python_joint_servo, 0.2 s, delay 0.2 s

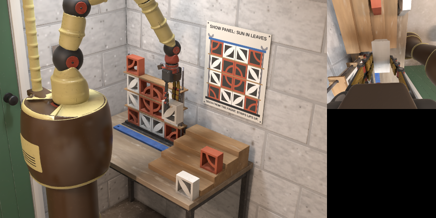R joints 14 14 41 95 -1 30 74, 524 -122 339, 0 -1 -100, -100 -5 1, 48. Torso joints 410. Base. Camera -917 -1638 1255, 61 67 -41, 74 -67 1
arm.servo_j([0.242, 0.238, 0.711, 1.663, -0.012, 0.528, 1.286])
arm.gripper.move(0.048)
torso.move(0.410)
base.move(0.000, 0.000, 0.000)

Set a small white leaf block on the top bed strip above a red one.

arm.servo_j([0.065, 0.201, 0.650, 1.646, -0.002, 0.642, 1.453])
arm.gripper.move(0.038)
